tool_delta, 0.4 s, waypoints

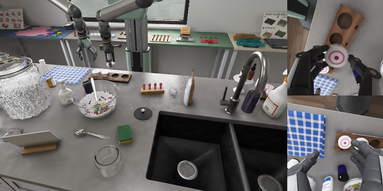R -423 541 1154, 0 100 0, 100 0 1, 78, tips 0 -50 145, 23 46 147, 0 46 147, -23 47 147. L -253 559 1106, 1 100 0, 15 0 -99, 54, tips 0 40 144, 23 -23 146, 0 -32 146, -23 -22 146. Base. Camera 1597, -2 62 79, 100 3 0

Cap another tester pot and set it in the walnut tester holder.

R500500500500500500501t500500500i500500500m500500500r500500500 L501500506499501500485t500467490i500518494m500517496r500517495 B500500500
